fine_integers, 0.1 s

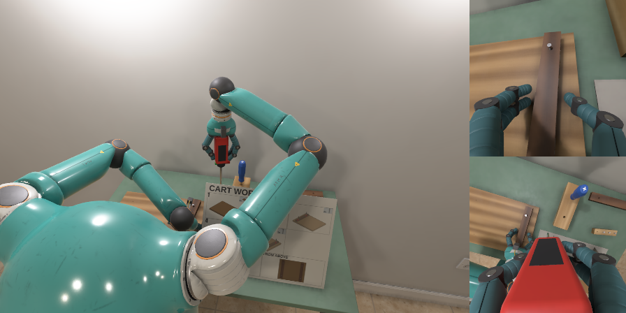R 465 -123 330, 3 2 -100, 41 -91 0, 35, tips 0 -26 145, 12 26 146, -12 26 146. L 385 -11 42, 56 21 -80, 7 -98 -21, 50, tips 0 34 145, 12 -32 146, -12 -34 147. Base. Camera -265 -321 886, 79 16 -60, 23 -97 3
46517,-12329,32980,-30630,-6574,-540,3523,0,-2600,14503,1151,2627,14591,-1152,2640,14604,38545,-1139,4198,-27896,-134,-8599,5012,0,3408,14536,1151,-3248,14618,-1151,-3380,14678,0,0,0

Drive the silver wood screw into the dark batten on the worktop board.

46503,-12320,33052,-30630,-6576,-538,2029,0,770,12925,1152,-215,13566,-1152,-191,13575,38545,-1146,4096,-27977,-172,-8619,5123,0,3453,14537,1151,-3265,14602,-1151,-3351,14612,-10,-3,-1
